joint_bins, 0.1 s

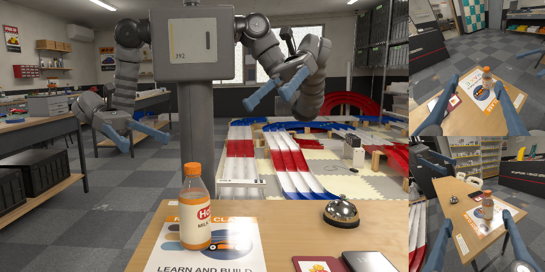R joints -4 11 5 119 -136 77 -76, 506 -128 890, 58 75 -32, 80 -60 7, 124. L joints 17 28 -6 119 -142 81 -60, 580 159 994, 62 -66 -43, -78 -57 -26, 91. Camera 1216 2 1049, -98 2 -21, 3 100 -3

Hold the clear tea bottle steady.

131 121 126 119 123 121 128 255 146 124 113 112 125 138 127 173
